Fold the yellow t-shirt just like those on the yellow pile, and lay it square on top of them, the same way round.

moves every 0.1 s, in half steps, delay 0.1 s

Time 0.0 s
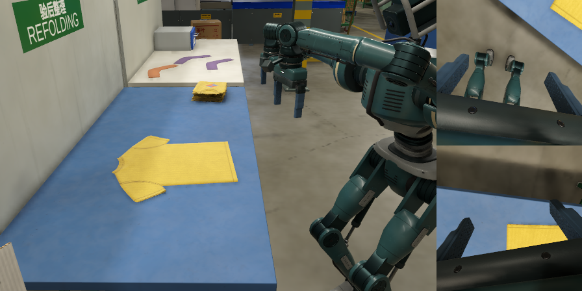C526 R552612612500600500535500406110e596582667 L550599509500600500466500594110e605552458

hold
E490502
E465508
E431516
E401523
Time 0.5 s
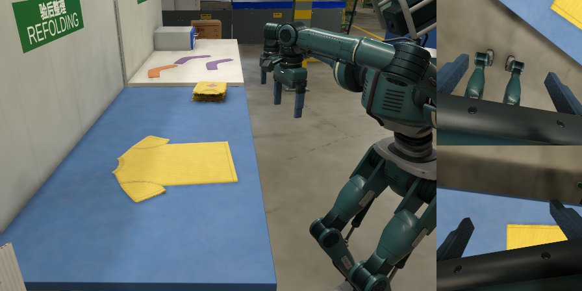C526 R552612612500600500535500406110e596582667 L550599509500600500466500594110e605552458

E386527
E391526
E416520
hold
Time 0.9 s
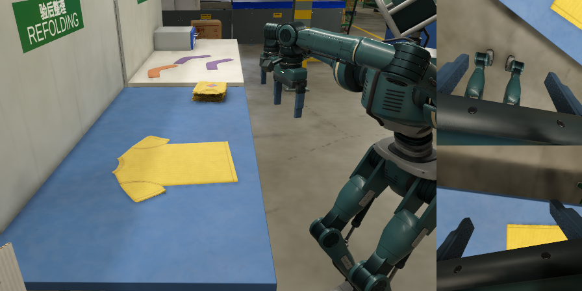C526 R552612612500600500535500406110e596582667 L550599509500600500466500594110e605552458

hold
hold
hold
hold
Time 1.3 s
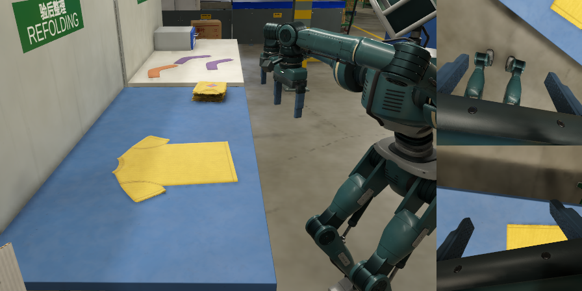C526 R552612612500600500535500406110e596582667 L550599509500600500466500594110e605552458

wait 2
B501499499
B507496497
B516490493
B526484488
B534478483
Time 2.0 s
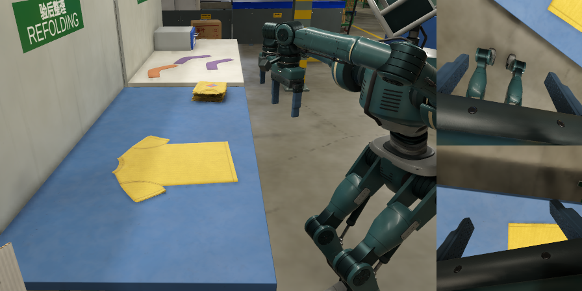C526 R550612613499600500534500406110e594582669 L548599510500600500467500594110e600552459

B542473480
B547469477
B552466475
B555464474
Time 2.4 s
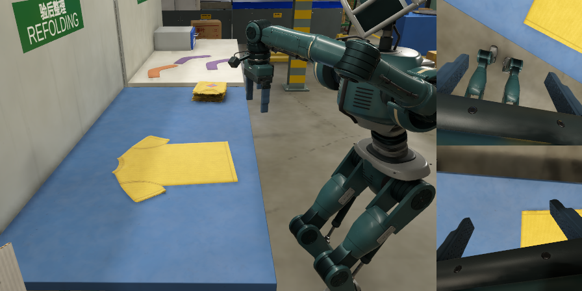C526 R533612625499600500528500404110e581582677 L525599522500600500473500596110e576552467

B557462473
B557462472
B555464473
B551467475
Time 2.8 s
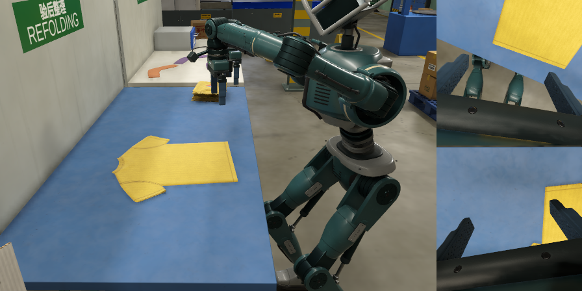C526 R512612642500600500521500402110e564582690 L495599540500600500481500598110e542552481

B547469478
B541473480
B533479484
B525484488
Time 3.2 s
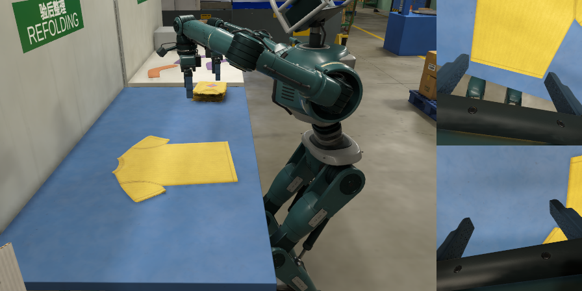C526 R495612658500600500514500401110e551582702 L472599558500600499487501599110e514552495

B515490493
B506496497
hold
hold
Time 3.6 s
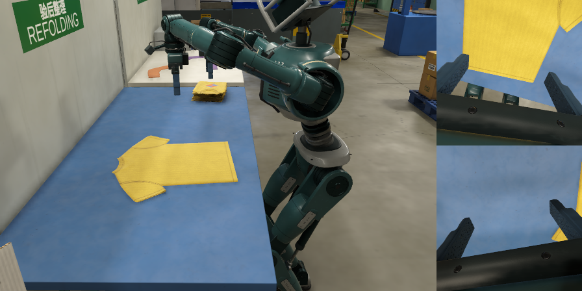C526 R489612664500600500511500401110e546582707 L463599564500600499490501599110e504552501

hold
hold
hold
hold
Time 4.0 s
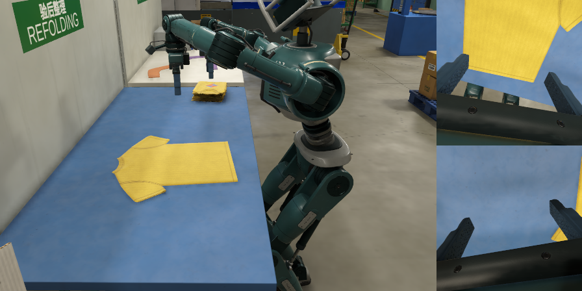C526 R490612663500600500511500401110e546582707 L464599564500600500490500599110e505552501

E502501
E517506
E546517
E581531
E611542
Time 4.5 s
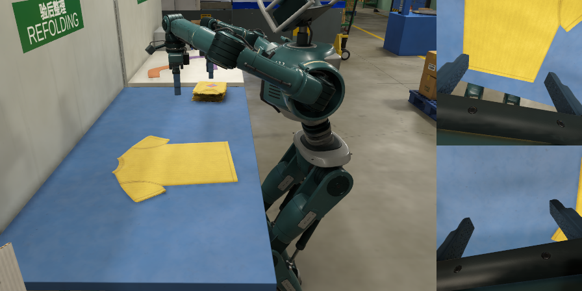C526 R490612663500600500511500401110e546582707 L464599564500600500490500599110e505552501

E629549
E631550
E617545
E588534
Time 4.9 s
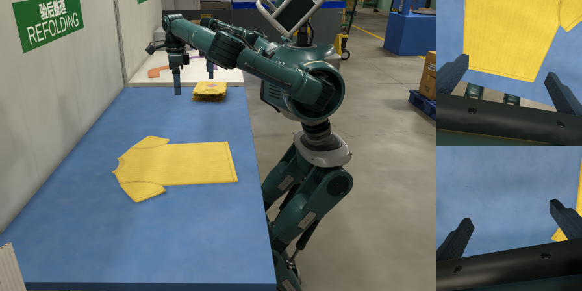C526 R490612663500600500511500401110e546582707 L464599564500600500490500599110e505552501

E552520
hold
hold
hold
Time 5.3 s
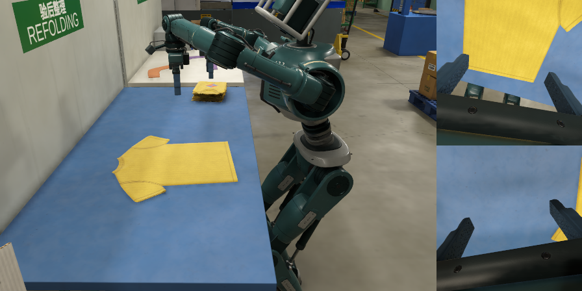C526 R490612663500600500511500401110e546582707 L464599564500600500490500599110e505552501

hold
hold
hold
R505506513502506502500
R509514527501512506500
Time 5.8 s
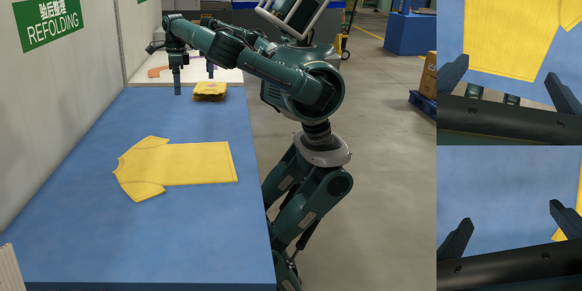C526 R490612664499600500511500401110e546582707 L464599564500600500490500599110e505552501

R512516535503516508500
R512516537503516508500e532546503
R514518538503518508500e534540500
R516520542505520509500e536540498
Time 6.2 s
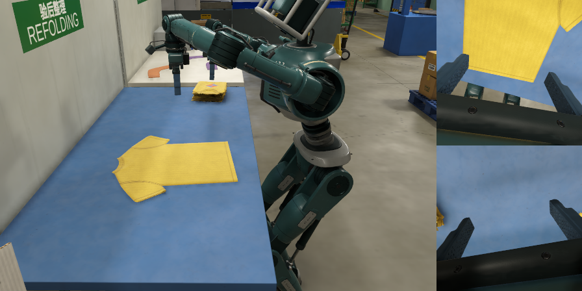C526 R492615670494600502501502400110e551592707 L464599564500600500490500599110e505552501

R515520546505520509500e539542496
R517522548505522511500e549542495
R519524552505524511500e555536494
R520526556505526513500e561528490
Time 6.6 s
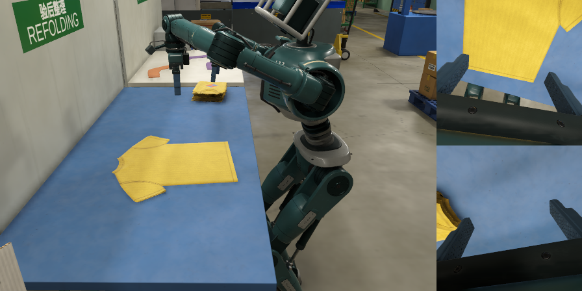C526 R496620681487599507483505402110e560601707 L464599564500600500490500599110e505552501

R520526558505526513500e568520489
R522526559507526513500e570510487
R522526559507526513500e570504485
R522526561505526513500e568498483
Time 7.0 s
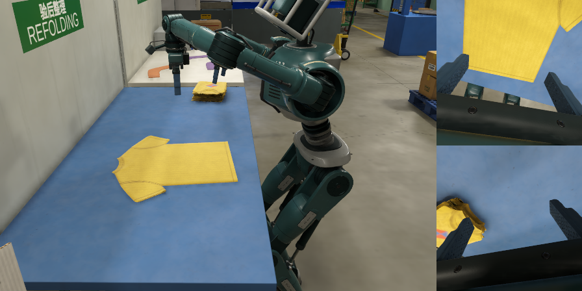C526 R500626693480597514464506407110e574606704 L464599564500600500490500599110e505552501

R522526559505526513500e562486482
R522526559507526513500e562484480
R521524554507524513500e552494479
R519522552505524511500e538506482
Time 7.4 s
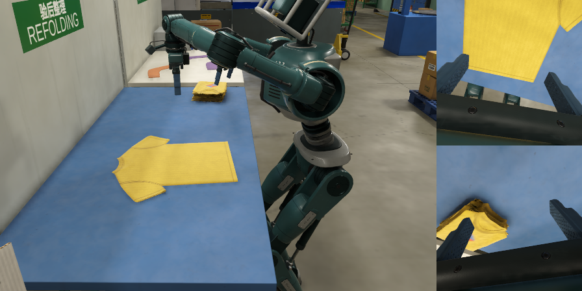C526 R505631706474594522447505416110e588604701 L464599564500600500490500599110e505552501

R517522548503522510500e528512483
R516520544503520510500e526514483
R516518540503518508500e524514484
R516516538505516509500e520512484
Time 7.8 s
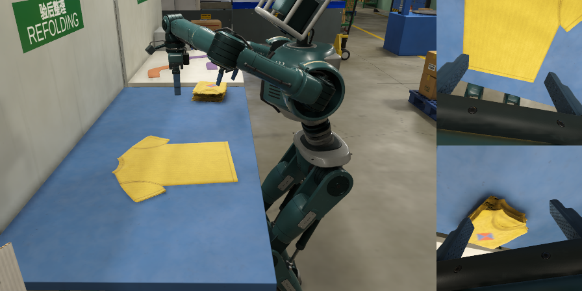C526 R508635716471591528434502425110e596606697 L464599564500600500490500599110e505552501

R514514536505516507500e520512486
R513514531503514506500
R506510519502508504500
R503504506500504502500
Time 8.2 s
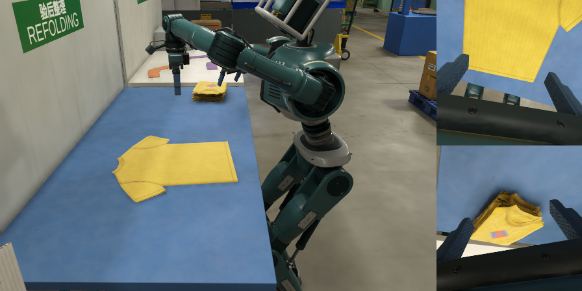C526 R511639723470589534426500433110e599608694 L464599564500600500490500599110e505552501

R500500500
hold
R496498498500498500460 L502502500500500500460
R484500484500496498460 L507508507500500500460
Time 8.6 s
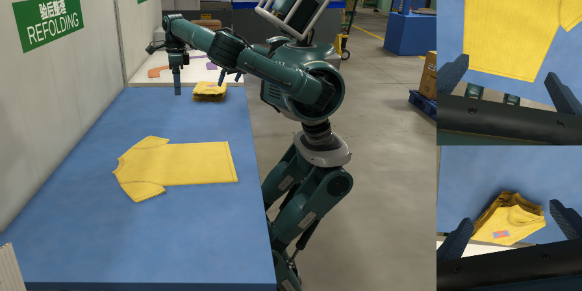C526 R511639723470589534426500433109e600609693 L464599564500600500490500599109e505552501

R471500471498494496460 L511514511500500500460
R464500464498492496460e468492521 L514518516500500500460
R462502462498490496460e464494520 L516520516500500500460
R460500460498490496460e462490522 L516520516500500500460
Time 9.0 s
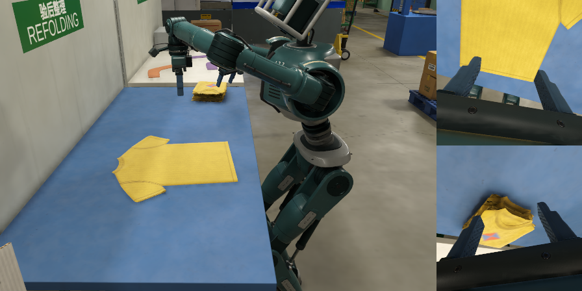C526 R505639717470590532429501430073e595607697 L466602566500600500490500599073e504552501

R460500460496490496467e460486522 L516520516500500500461
R460502460496490496500e456484522 L516520516
R458502457496490496500e454484521 L518522516
R456502455498490496500e450482521 L518524518
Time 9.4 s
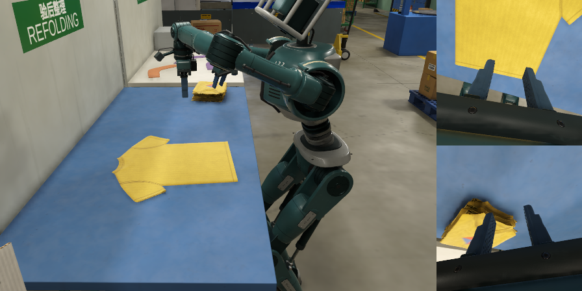C526 R496639709471592528434502425037e587604701 L470606570500600499490501599037e504553502

R455502453498490496500e446482519 L518526518
R455504451497488494500 L520528518
R453502449497488494500 L520528520
R451504447497486494500 L520530520500502500500
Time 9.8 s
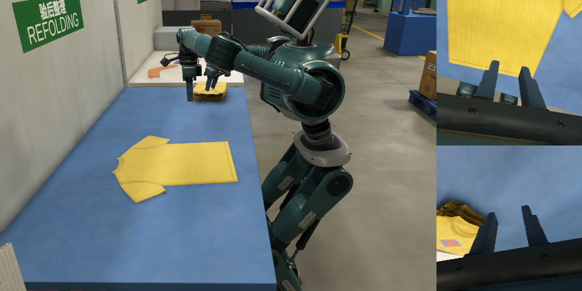C526 R487640698473593524441503420036e575600705 L474612573500600499490501599030e503555503

R449502446496486496500 L522530522
R451504445496486496500 L522532520
R450504443497486494500 L524534523
R448506442497486494500 L524534523
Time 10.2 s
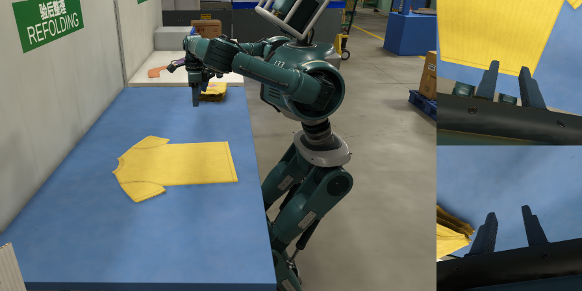C526 R476641687475595519449504414036e560593708 L479619578500600499490501600030e501557506

R448506440495486493500 L522534524
R450506439495484493500 L522536522
R448506438497484494500 L524538523
R450506439497484494500 L524538523
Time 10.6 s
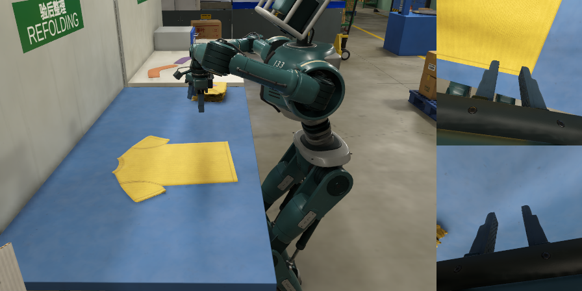C526 R467642675478596514458504409036e543585706 L483625582500600499491501600030e500559509

R452508439497484494500 L524538525
R452508441495484493500 L524540525
R452508441495484493500e431476465 L522538522
R454508441497486494500e434476461 L520538522e498510524
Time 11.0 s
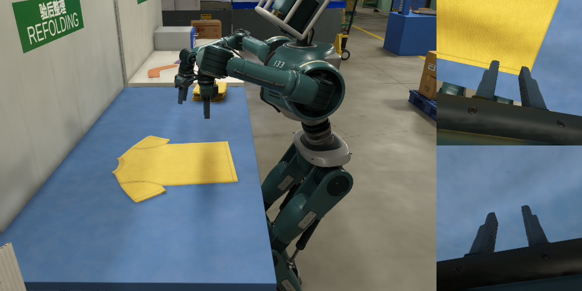C526 R455644661482598509470503405036e527580700 L489635588500600499491501600030e498563514

R456508443497486494500 L520538522
R460510444497484494500 L520538522
R459510446497484494500 L520536522
R463510448497486494500 L518534518
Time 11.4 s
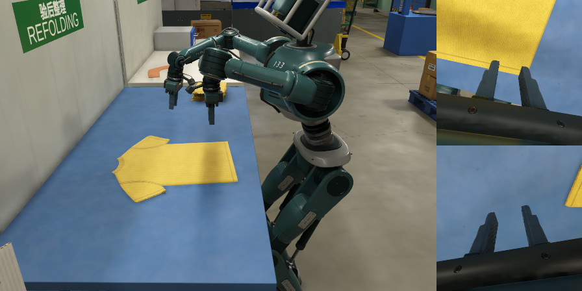C526 R446646648487599505481502402036e514577692 L493643593500600499491501600030e498566520

R465510450497488494500 L518534518
R467510452496488496500 L516534518
R469512455496488496500 L514534518
R470516459498488496500 L514532516
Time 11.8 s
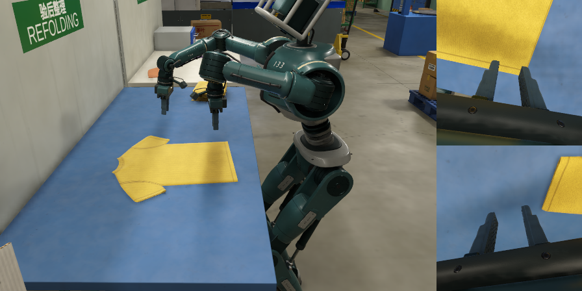C526 R439648638491600501491500400036e503577682 L497650596500600500491500600030e497569525

R472520459500488496500 L514530516
R476526461500490496500 L512528515
R478530464500492496500 L511528513
R479534468498492496500 L511526513
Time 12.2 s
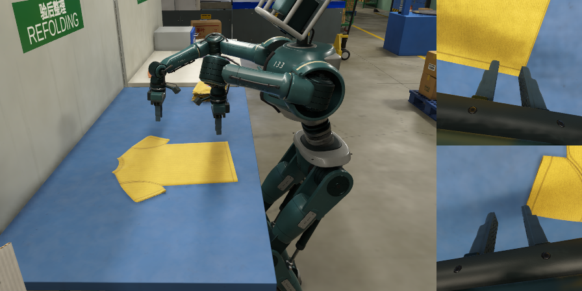C526 R433653629495600501498501400036e496580673 L500656600500600500491500600030e497573529

R481536468498490496500 L511526513
R483536470500492496500 L511526511
R481536468500492496500 L509526511
R483534470500492496500 L509524511
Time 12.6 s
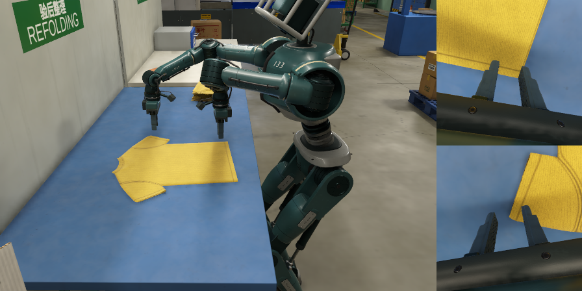C526 R429660622498600500505500400036e490584665 L502662602500600500491500600030e497576533

R485530474500492498500 L509522511
R492518483 L505514507
R497506494
R500502500500500500500
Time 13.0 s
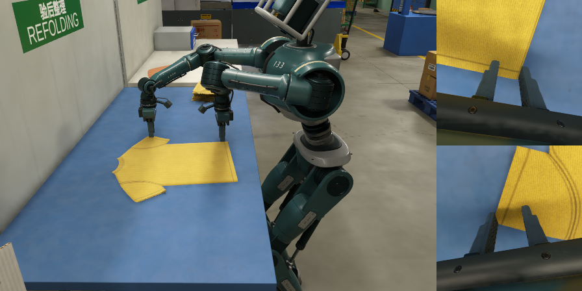C526 R427665618500600500509500400036e487589657 L504666604500600500491500600030e497579536

hold
R500500500
hold
R498502500 L502502500
R496506500 L502506500
R494510499 L504510502500502500500
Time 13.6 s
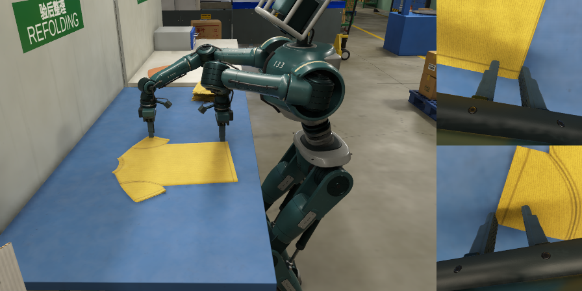C526 R427666618500600500509500400036e487589657 L504666604500600500491500600030e497579536

R492510497 L504512502
R494510497 L504510500
R494510497 L502508500
L502506500e498512498
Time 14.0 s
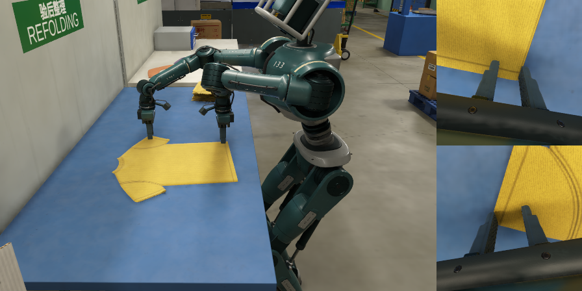C526 R425668617500600500509500400036e486590655 L504668604500600500492500600030e497580536

hold
L500502500
hold
hold
R500502500
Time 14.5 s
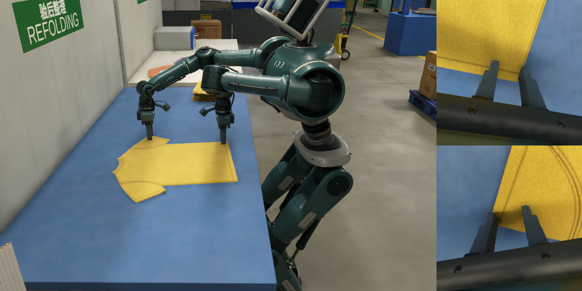C526 R425669617500600500509500400036e486591654 L505669604500600500492500600030e497582536

R500506500 L500502500
R500508500 L500506500
R500506500 L500508500
R500506500 L500506500
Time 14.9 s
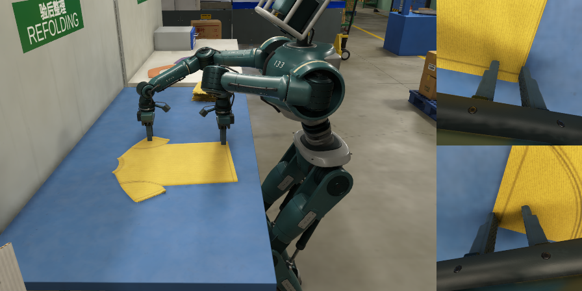C526 R425670617500600500509500400036e486592654 L505670604500600500492500600030e497582536

R500508500 L500506500
L500506500
L500506500
L500506500
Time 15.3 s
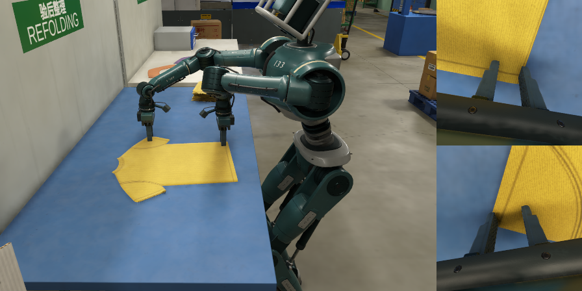C526 R425670617500600500509500400036e486592654 L505671604500600500492500600030e497583537

hold
R500508500
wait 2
R500508500500500500490 L500506500500500500490
R500508496500500500490 L500506496500500500490
R501508494500500500490 L501506494500500500490
R501508492500500500490 L499504494502500498495
